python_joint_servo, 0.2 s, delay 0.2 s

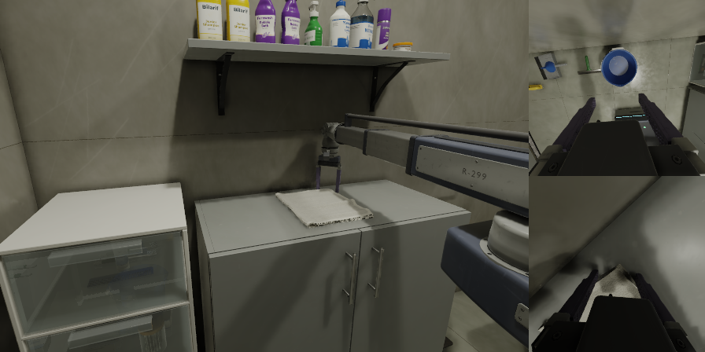R joints 97 177 177 0 -90 39, -36 -921 818, 0 0 -100, -71 71 0, 68. L joints 0 162 180 0 -90 0, 793 169 819, 0 0 -100, 0 -100 0, 80. Torso joints 568. Camera 561 53 1182, -30 -92 -27, -95 31 0
right.servo_j([1.685, 0.177, 0.177, 0.003, -1.568, 0.673])
right.gripper.move(0.068)
left.servo_j([-0.001, 0.162, 0.180, -0.001, -1.571, 0.001])
left.gripper.move(0.080)
torso.move(0.568)

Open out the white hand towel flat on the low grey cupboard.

right.servo_j([1.684, 0.177, 0.177, 0.003, -1.570, 0.674])
right.gripper.move(0.028)
